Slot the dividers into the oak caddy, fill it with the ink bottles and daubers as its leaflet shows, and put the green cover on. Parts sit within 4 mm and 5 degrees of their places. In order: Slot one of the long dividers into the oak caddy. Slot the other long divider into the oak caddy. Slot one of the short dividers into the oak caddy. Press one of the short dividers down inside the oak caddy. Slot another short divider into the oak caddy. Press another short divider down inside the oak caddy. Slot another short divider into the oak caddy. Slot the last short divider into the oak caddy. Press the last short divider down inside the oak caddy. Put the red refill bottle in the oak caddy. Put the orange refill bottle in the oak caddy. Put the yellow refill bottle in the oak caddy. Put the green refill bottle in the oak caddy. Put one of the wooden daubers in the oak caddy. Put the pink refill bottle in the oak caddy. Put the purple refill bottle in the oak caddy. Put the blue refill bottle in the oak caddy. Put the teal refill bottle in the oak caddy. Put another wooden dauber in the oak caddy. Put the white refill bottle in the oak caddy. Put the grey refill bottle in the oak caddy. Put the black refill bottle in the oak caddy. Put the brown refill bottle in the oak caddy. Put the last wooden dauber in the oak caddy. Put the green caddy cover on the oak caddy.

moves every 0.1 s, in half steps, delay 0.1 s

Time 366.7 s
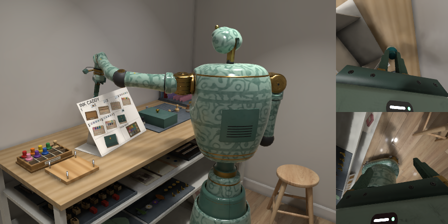C519 R624722706501600500599499510110e638666637 L392626690484598493462500592017e442585637

B469531501
B470530500
B471529500
B473526500
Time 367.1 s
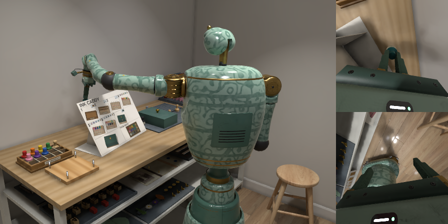C519 R613722691501600500599499510110e626666622 L380626675484598493462500592017e430585621

B475524500
B479521500
B482518501
B485515501
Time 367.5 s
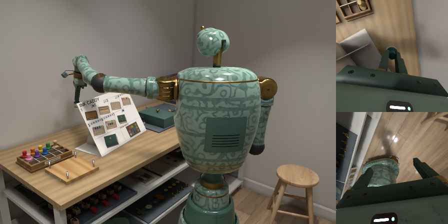C519 R603722679501600500599499511110e615666608 L370626662484598493462500592017e419585607

B489511500
B493508500
hold
hold
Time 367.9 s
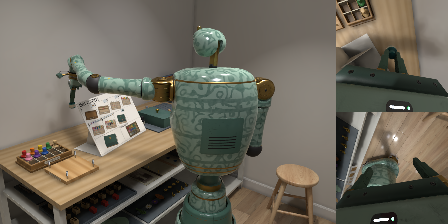C519 R600722676501600500599499511110e612666605 L367626659484598493462500592017e416585604

hold
hold
hold
hold
